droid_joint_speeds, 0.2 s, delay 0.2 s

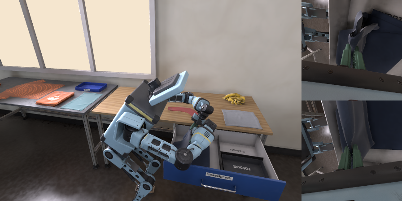R joints 109 14 -72 89 106 -102 -16, 430 0 206, -49 16 -86, 87 9 -48, 7. L joints 109 42 -74 105 -70 103 -21, 418 170 198, -48 -15 -87, 88 1 -48, 7. Torso joints 287. Base. Camera 463 -1032 1031, -28 85 -44, 96 30 -3

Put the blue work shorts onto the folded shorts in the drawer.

[0.00, -0.13, -0.03, -0.41, -0.09, -0.04, -0.29, 0.96, -0.03, -0.12, -0.04, -0.34, -0.11, 0.03, -0.24, 0.96, 0.001, 0.000, 0.000, 0.00]
